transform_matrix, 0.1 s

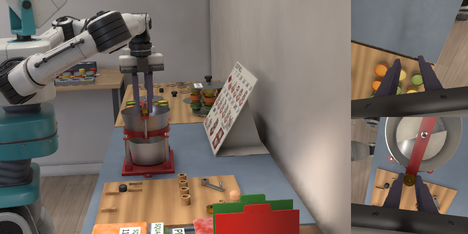R 403 -125 215, 0 0 -100, 100 -6 0, 26. L 491 409 178, 1 0 -100, -98 -22 -1, 40. Base. Camera 150 -1562 571, 23 94 -26, 97 -25 -4
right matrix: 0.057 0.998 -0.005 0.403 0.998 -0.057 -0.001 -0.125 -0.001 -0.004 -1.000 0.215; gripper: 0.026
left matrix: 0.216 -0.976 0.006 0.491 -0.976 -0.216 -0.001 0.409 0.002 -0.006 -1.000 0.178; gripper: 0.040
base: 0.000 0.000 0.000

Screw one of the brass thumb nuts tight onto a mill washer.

right matrix: 0.519 0.855 -0.004 0.403 0.855 -0.519 0.001 -0.125 -0.001 -0.004 -1.000 0.215; gripper: 0.000
left matrix: 0.216 -0.976 0.006 0.492 -0.976 -0.216 -0.001 0.408 0.002 -0.006 -1.000 0.178
